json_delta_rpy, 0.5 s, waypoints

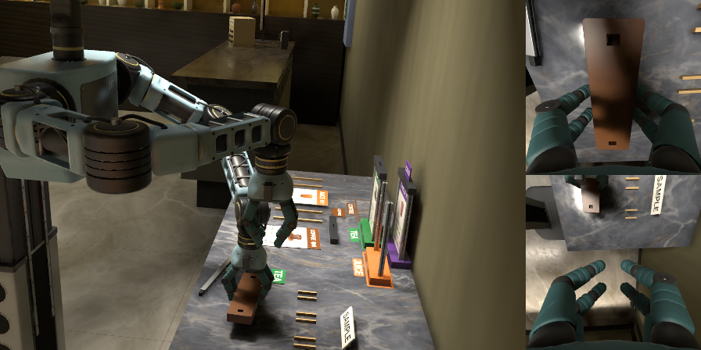R 507 -162 319, 4 0 -100, 100 -2 4, 20, tips 18 -18 131, 19 18 131, -19 18 131, -19 -18 131. L 448 44 57, 0 0 -100, 100 -7 0, 51, tips 18 33 130, 19 -34 131, -19 -34 131, -19 33 131. Base. Camera 569 -1110 782, -8 94 -34, 99 10 5

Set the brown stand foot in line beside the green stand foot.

{"right": {"position": {"x": -0.6, "y": 0.7, "z": 0.3}, "thumb": {"thumb_x": 0.0, "thumb_y": 0.9, "thumb_z": 0.2}, "index": {"index_x": 0.0, "index_y": -0.1, "index_z": 0.1}, "middle": {"middle_x": 0.0, "middle_y": 0.5, "middle_z": 0.3}, "ring": {"ring_x": 0.0, "ring_y": 0.1, "ring_z": 0.1}}, "left": {"position": {"x": 0.2, "y": 102.4, "z": 62.0}, "grip": 0.32, "thumb": {"thumb_x": 0.0, "thumb_y": -25.0, "thumb_z": -7.4}, "index": {"index_x": 0.0, "index_y": 38.6, "index_z": -13.9}, "middle": {"middle_x": 0.0, "middle_y": 38.6, "middle_z": -13.9}, "ring": {"ring_x": 0.0, "ring_y": -37.0, "ring_z": -13.7}}, "base": {"forward": 0.0, "left": 0.2, "turn_left": 0.0}}
